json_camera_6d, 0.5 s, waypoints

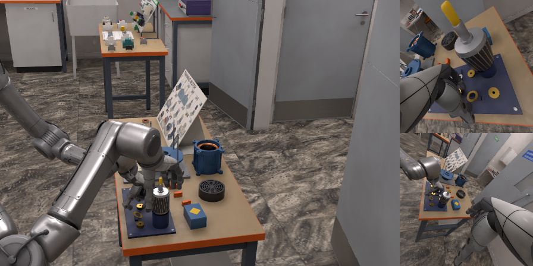R -107 160 1185, -4 90 43, 43 -37 82, 104, tips 9 -10 133, 25 112 135, 7 113 135, -11 113 131. L -218 261 1579, -27 91 30, -75 0 -66, 23, tips 15 -23 122, 17 -78 123, 7 -47 81, -11 -43 72. Base. Camera 963, 4 -90 -43
{"right": {"position": [-0.107, 0.160, 1.185], "rotation": [-0.902, -0.216, 0.375, 0.431, -0.371, 0.823], "gripper": 0.104, "thumb": [0.009, -0.010, 0.133], "index": [0.025, 0.112, 0.135], "middle": [0.007, 0.113, 0.135], "ring": [-0.011, 0.113, 0.131]}, "left": {"position": [-0.218, 0.261, 1.579], "rotation": [0.607, 0.405, -0.684, -0.748, -0.003, -0.664], "gripper": 0.023, "thumb": [0.015, -0.023, 0.122], "index": [0.017, -0.078, 0.123], "middle": [0.007, -0.047, 0.081], "ring": [-0.011, -0.043, 0.072]}, "base": [0.000, 0.000, 0.000]}

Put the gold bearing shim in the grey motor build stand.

{"right": {"position": [-0.107, 0.160, 1.185], "rotation": [-0.901, -0.216, 0.375, 0.431, -0.371, 0.823], "gripper": 0.104, "thumb": [0.009, -0.010, 0.133], "index": [0.025, 0.112, 0.135], "middle": [0.007, 0.113, 0.135], "ring": [-0.011, 0.113, 0.131]}, "left": {"position": [-0.216, 0.285, 1.588], "rotation": [0.605, 0.426, -0.673, -0.746, 0.008, -0.666], "gripper": 0.023, "thumb": [0.015, -0.024, 0.122], "index": [0.017, -0.078, 0.124], "middle": [0.007, -0.047, 0.080], "ring": [-0.010, -0.043, 0.071]}, "base": [0.000, 0.000, 0.000]}
